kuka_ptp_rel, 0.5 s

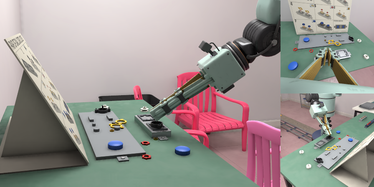R joints -33 55 108 131 40 16, 732 658 64, 25 75 -62, 95 -32 0, 4. Torso joints 147. Camera -75 957 293, 94 -28 -21, -29 -96 2

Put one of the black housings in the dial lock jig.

PTP_REL {A1 0.01, A2 0.14, A3 -0.02, A4 0.13, A5 0.13, A6 -0.17}
GRIP(19.6)
